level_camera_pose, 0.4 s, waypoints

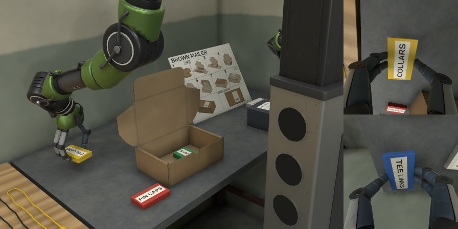R 488 507 1375, 14 98 16, -76 0 65, 50, tips 0 -34 145, 12 34 147, -12 34 146. L -327 507 987, -4 100 3, 59 0 81, 50, tips 0 34 145, 12 -33 147, -12 -33 147. Base. Camera 575, -2 38 93, 100 5 0
R622627594514598516424500565050t500500500i500500500m500500500 L418627497496600503559500581050t500500500i500500500m500500500 B500500500

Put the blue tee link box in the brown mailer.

R617608593510597523414496552036t500508499i500493499m500493499 L419625493482598505579512560036t500492498i500508499m500507499
